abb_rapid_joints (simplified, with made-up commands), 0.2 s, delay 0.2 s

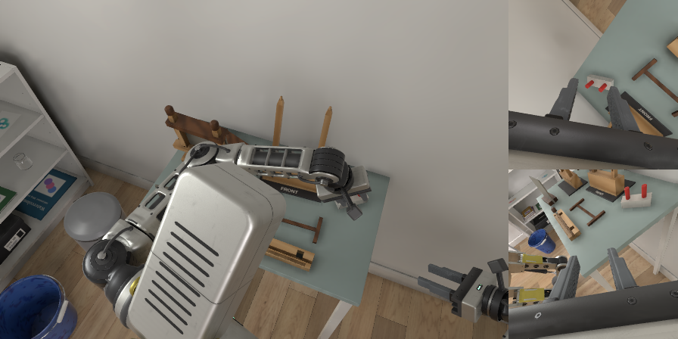R joints 42 54 -14 74 -66 99 -61, 477 -319 183, 10 86 -49, 97 -20 -16, 40. L joints 92 4 -70 80 -110 88 -69, 516 -88 256, 40 -27 -87, -52 72 -46, 42. Torso joints 326. Base. Camera 3 -173 1006, 47 36 -80, 59 -81 -1
T_ROB_R: MoveAbsJ [41.7,53.5,-14.4,73.7,-65.6,98.8,-60.5], v10, fine, tool0;
T_ROB_R: g_MoveTo 40.3;
T_ROB_L: MoveAbsJ [92.3,4.3,-69.9,80.0,-110.2,88.1,-69.2], v10, fine, tool0;
T_ROB_L: g_MoveTo 42.0;
Set_torso [325.6];
Set_base [0.0,0.0,0.0];

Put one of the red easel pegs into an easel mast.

T_ROB_L: MoveAbsJ [90.2,4.5,-76.2,75.7,-113.4,82.4,-87.6], v200, fine, tool0;
